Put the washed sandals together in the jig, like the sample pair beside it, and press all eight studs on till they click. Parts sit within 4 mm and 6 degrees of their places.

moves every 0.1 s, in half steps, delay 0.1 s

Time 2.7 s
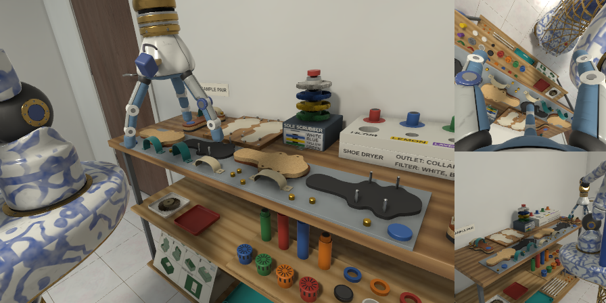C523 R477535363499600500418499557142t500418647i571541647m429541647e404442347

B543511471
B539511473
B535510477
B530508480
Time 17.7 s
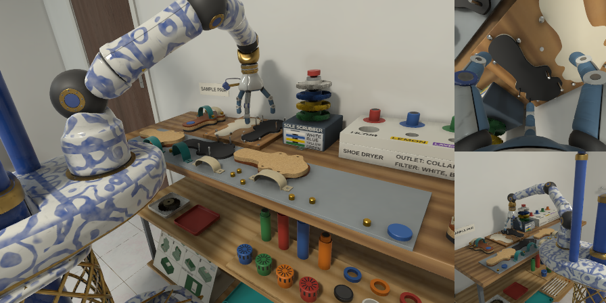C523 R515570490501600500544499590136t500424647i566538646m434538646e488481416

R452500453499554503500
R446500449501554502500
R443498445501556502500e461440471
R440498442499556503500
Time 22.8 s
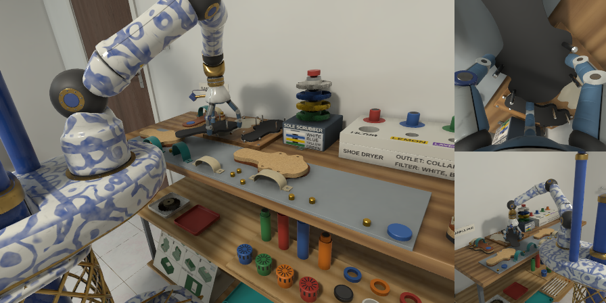C523 R490578495499600498549502587121t500431648i560534647m441533647e489485422

R565498579501462497500
R563500580501462497500
R562502576501464497500
R558504569501470497500
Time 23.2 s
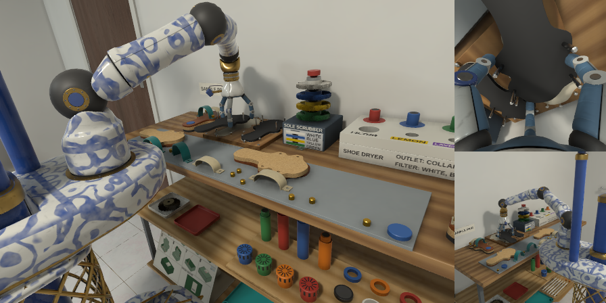C523 R504578512499600498521502598121t500431648i560534647m441533647e488499438

R547508558501474497500
R531512542501480497500e476552553
R521514524501488497500e490558527
R512510511e500542506
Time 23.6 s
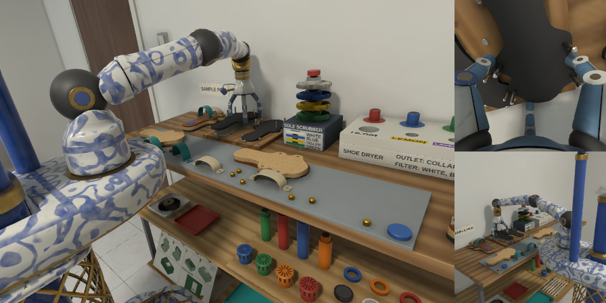C523 R512580523499600498503502600121t500431648i560534647m441533647e483512450

hold
hold
hold
R500502500
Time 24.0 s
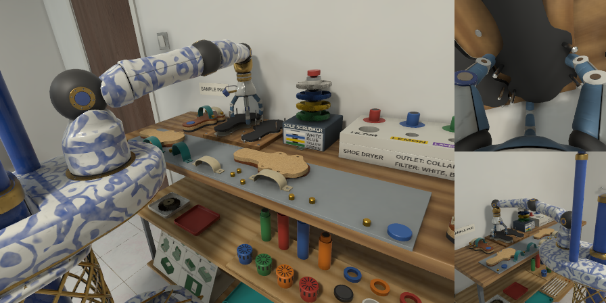C523 R514581524500600498502502600121t500431648i560534647m441533647e483514450

R498508501
R498512501
R500512500
R499512498
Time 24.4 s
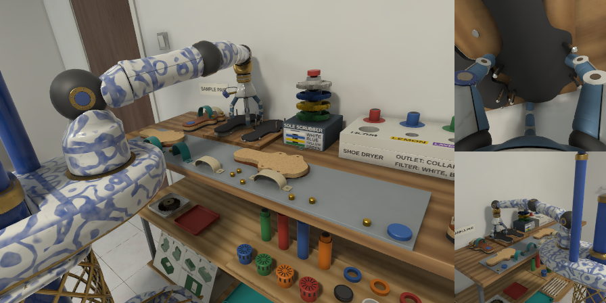C523 R513583524500600498502502600121t500431648i560534647m441533647e483515450

R499510498
R500506500i471483501m528483500
R500500500
hold
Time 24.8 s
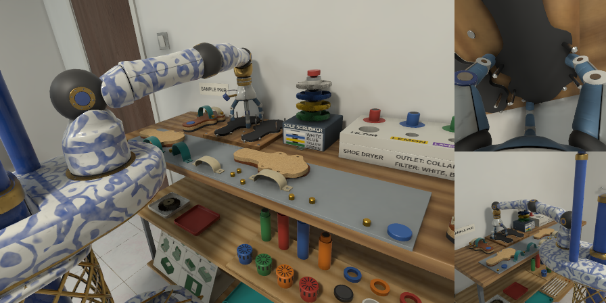C523 R513586524500600498502502600121t500431648i560534647m441533647e484516450

hold
R500500500t500516502i479487502m522488502
Rt500505501i493496501m507496501
Rt500499500i501500500m499500500
Rt500499500i501501500m499501500
Rt500499500i501501500m499501500
Rt500498500i501501500m498501500
Rt500495500i504503500m495503500
Ri505503500
Ri503502500m498502500
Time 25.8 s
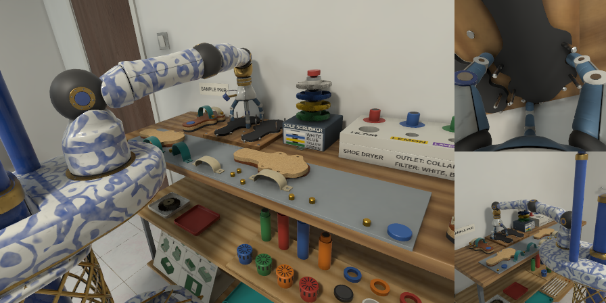C523 R513586524500600498502502600133t500425647i565537647m435536647e483516450

Rt500500499m500501500
Rm500501500
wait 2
R500484500t500505500i495498500m505498500
R497468499
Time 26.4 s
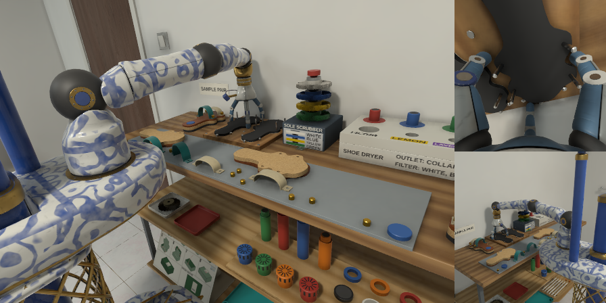C523 R513584524500600498502502600134t500425646i566538647m435537647e483515450

R489452487500506500500t500504500i496498500m504498500
R478444474500512500500t500502501i496497501m504497501e520446459
R462448456501518502500t500499500i499499500m500499500
R443460439501526502500t500500501i496498501m504498501
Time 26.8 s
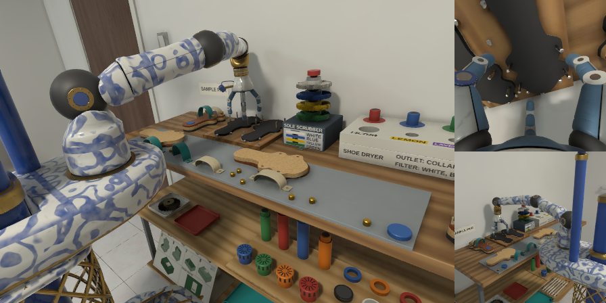C523 R508573519500600499510501599124t500429647i560535647m440535647e488505441

R435476427501532502500t500506501i490494501m510495501
R431488422499532503500t500501500i501501500m499501500
R429496423499534503500m496502499
R428500425499536503500t500497499
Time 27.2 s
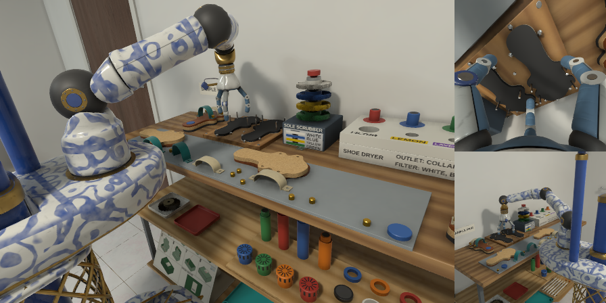C523 R494570502501600500534500594120t500431647i558534648m442534647e492492423

R425500429499536503500
R422500432499538503500
R418500435499542504500e495470455
R416500440499546504500e493474462
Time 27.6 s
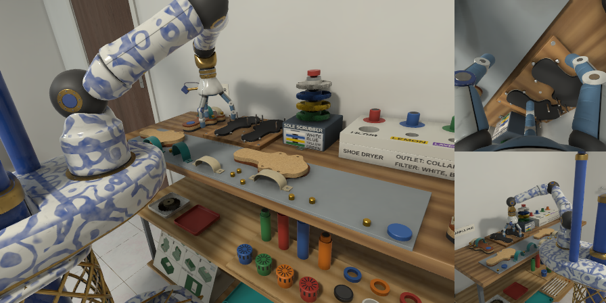C523 R477570487501600500560500580124t500429647i561535647m439535647e491483411

R414500451499548503500e483466482
R407500464499552503500e475460500
R406498484499554503500e470460523
R408498504499556503500e466466543
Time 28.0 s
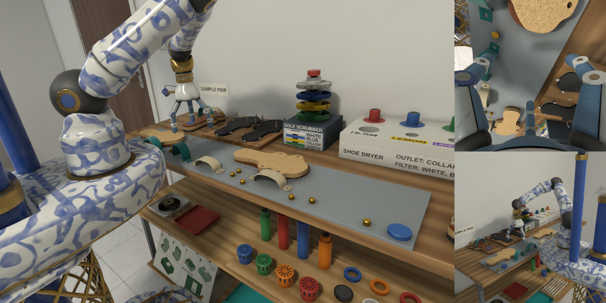C523 R457570479501600499586500551124t500429647i561535647m439535647e485474411

R414500532501556502500e465476565
R420502551501554502500
R427508559499552503500
R431514558501548502500
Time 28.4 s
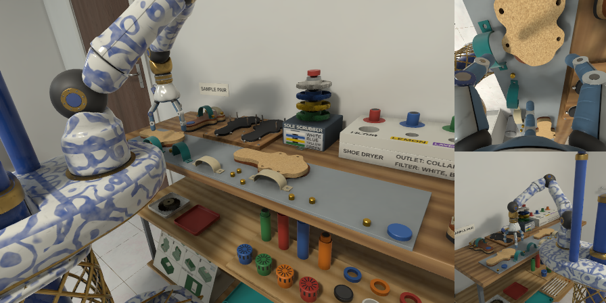C523 R440571489500600499599500511124t500429647i561535647m439535647e477470428

R443526549500540500500
R456536538500532500500
R472536524503518501500e497528539
R489530510503508501500e515534518
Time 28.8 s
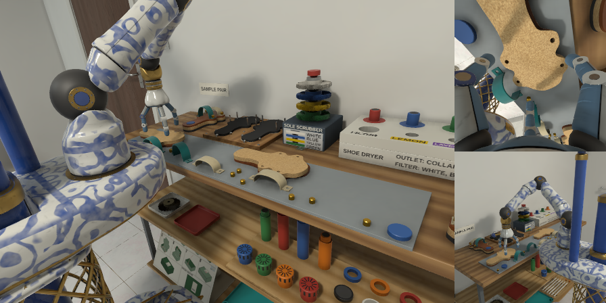C523 R430578497500600498599499487124t500429647i561535647m439535647e471474441

R498516501e513522506
hold
hold
hold
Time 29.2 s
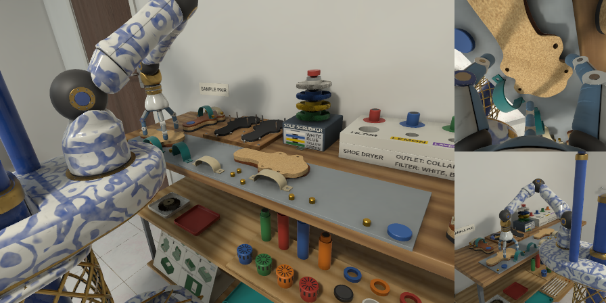C523 R429580497500600499599500486124t500429647i561535647m439535647e473477442

R502512499e506512504
R502522499e513524508
R502524499e513526508
R500518500e511522507
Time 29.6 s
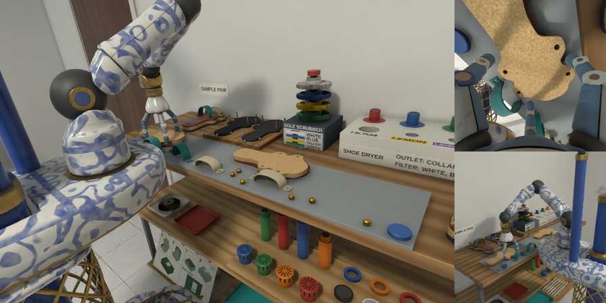C523 R430584497500600499599500486124t500429647i561535647m439535647e475481443

R500510500
R500504500
hold
hold
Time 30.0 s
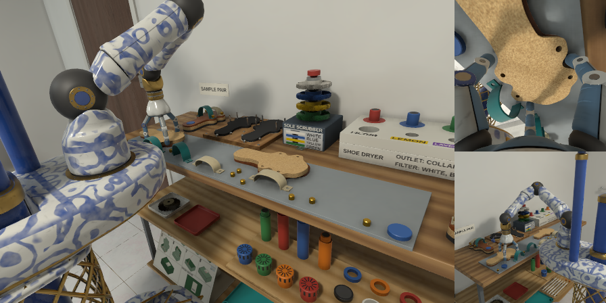C523 R430585497500600499599500486124t500430647i561535647m439535647e476483444

Rt500505500i499499500m502499500
Rt500507500i494496500m507496500
Ri491495500m504498500
Ri497498500m504498500
Rt500499500
Rt500504501i493496501m510494501
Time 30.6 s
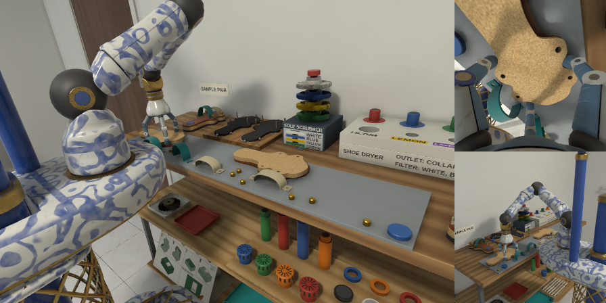C523 R430585497500600499599500486115t500434647i557533647m443533646e476482444

Rt500510501i485491501m516491501
Rt500513501i483490501m517490501
hold
hold
R502484499
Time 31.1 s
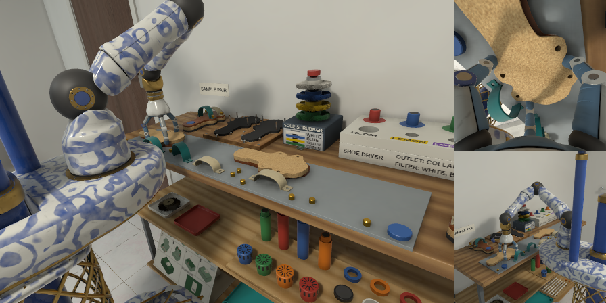C523 R430585497500600499599500486112t500435647i556531647m446531647e476482444

R504468499
R516452492500494500500
R534442488500488500500
R559448480500482500500
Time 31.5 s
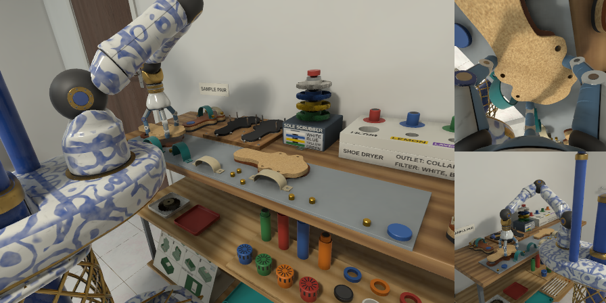C523 R434575496500600499600500490112t500435647i556531647m446531647e477477437

R581462470500476500500
R592478466500472500500e539506423
R596490467500470500500e540516427
R598496466499468498500e535518431
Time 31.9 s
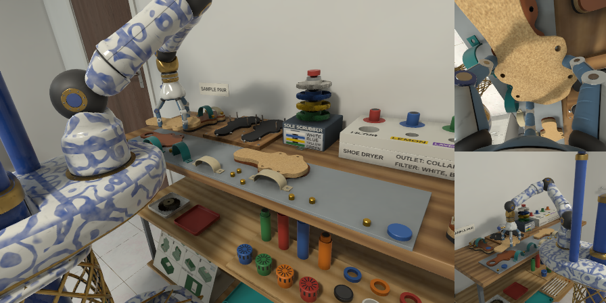C523 R450570490500600500600500508112t500435647i556531647m446531647e483477425

R599500468499468498500
R598500471499468498500
R599500474499466498500
R600500478499466498500
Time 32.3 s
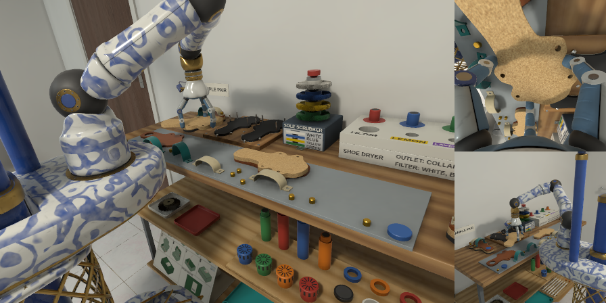C523 R472570483500600500594501533112t500435647i556531647m446531647e490481410

R600498483500464500500e519532464
R600498489500462500500e520536472
R602500495499460498500e516534486
R601500504499456498500
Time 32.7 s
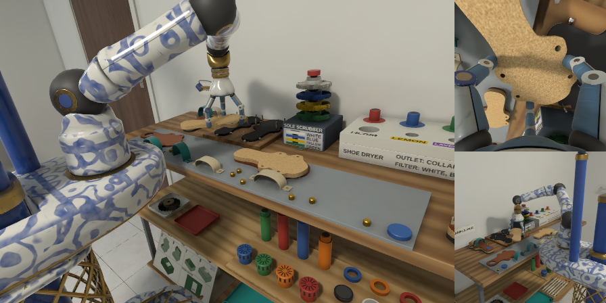C523 R497570480499600499579501561112t500435647i556531647m446531647e495490401

R598500515499454498500
R595500531499452498500
R590500545501452497500m515490501e501522563
R583500558501452496500e493520578
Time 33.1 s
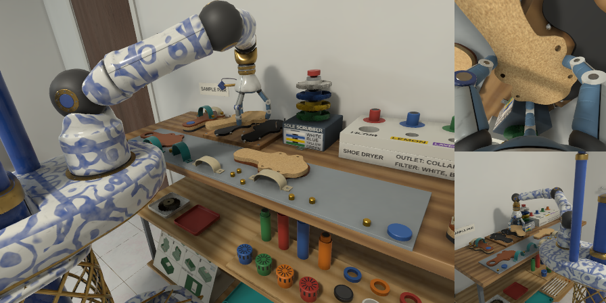C523 R518570486498600499552502585112t500435647i556531647m446531647e497497409

R575498563501452496500
R567504559501456497500
R557510550501464497500
R538514536501474496500
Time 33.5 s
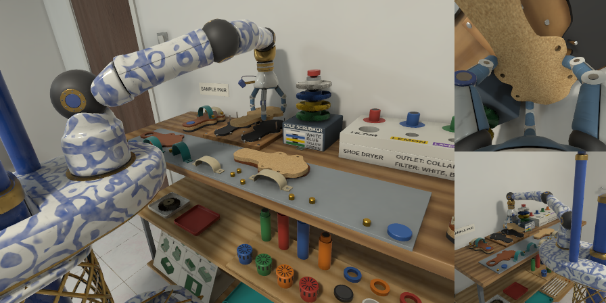C523 R534571498498600499522502598112t500435647i556531647m445530647e494506428

R520516523501484496500
R508508512
R502502506
R499498503499500498500i485490501m515491500
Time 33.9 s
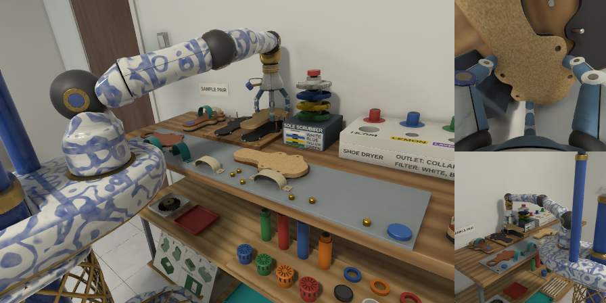C523 R536573501499600499515501599112t500435647i556531647m445530647e493508433

hold
hold
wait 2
R499504503500498500500
R497510503
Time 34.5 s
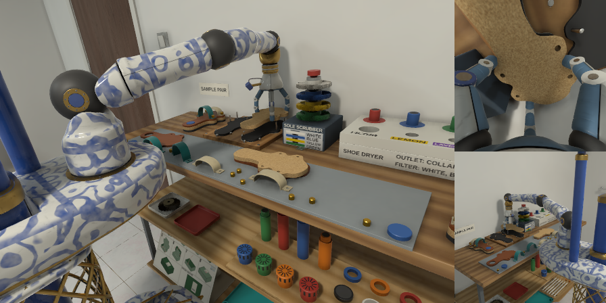C523 R536573501500600498515502599112t500435647i556531647m445530647e493508433

R498514501
R499516498
R500526500
R498534501e501506502
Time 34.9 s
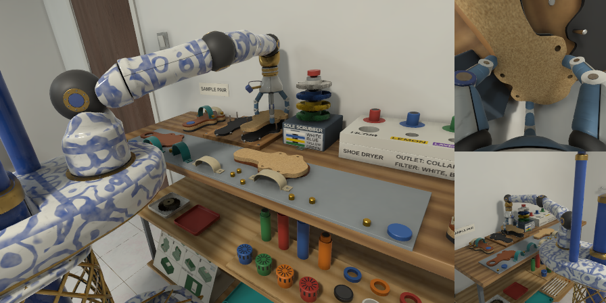C523 R536577501500600499514501599112t500435647i556531647m445530647e493511433

R498530501e501504502
R498520501e500506500
R500510500e500504500
R500502500
